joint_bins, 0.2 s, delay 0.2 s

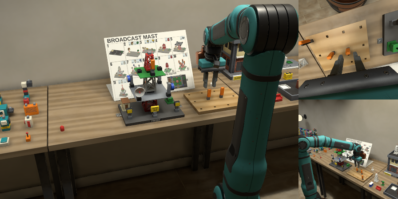R joints 10 -5 118 0 66 -13, 573 -90 95, 0 0 -100, -5 100 0, 31. Camera -605 434 707, 86 -18 -48, -20 -98 0

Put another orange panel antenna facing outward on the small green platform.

128 129 132 127 121 127 72
